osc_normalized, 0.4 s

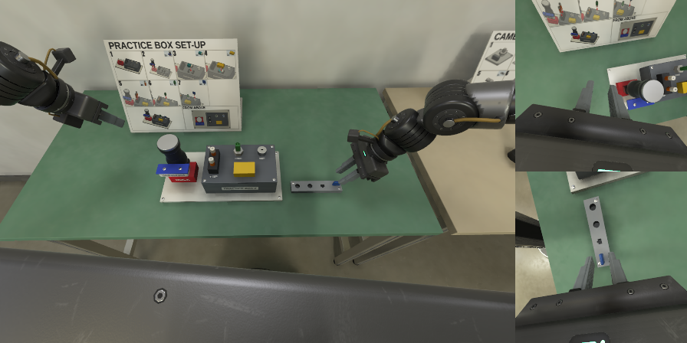R 458 -216 78, -4 40 -91, 100 10 0, 27. L 482 401 229, 43 -13 -89, -30 -95 0, 27. Head 5 58. Camera 118 5 621, 52 4 -85, 8 -100 0

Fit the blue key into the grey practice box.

[-0.003, -0.001, -0.183, 0.000, 0.000, 0.000, 0.51, 0.000, 0.000, 0.000, 0.000, 0.000, 0.000, 0.50, 0.000, 0.000]
